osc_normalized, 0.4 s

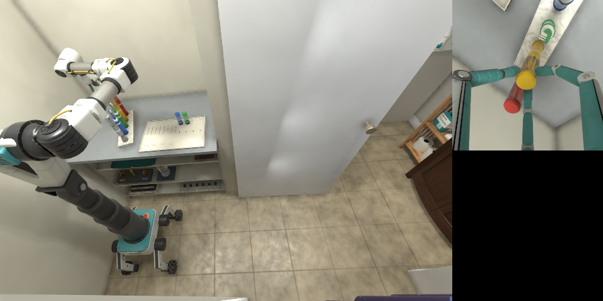R 626 12 239, 18 -7 -98, -16 98 -10, 26, tips 0 -20 198, 16 10 199, -17 10 199. Base. Camera -407 -776 998, 59 7 -81, -2 -100 -9

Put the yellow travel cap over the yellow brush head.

[0.001, 0.000, -0.002, 0.000, 0.000, 0.000, 0.63, 0.000, -0.096, 0.020, 0.119, 0.062, 0.036, -0.120, 0.076, 0.036, 0.000, 0.000, 0.000]
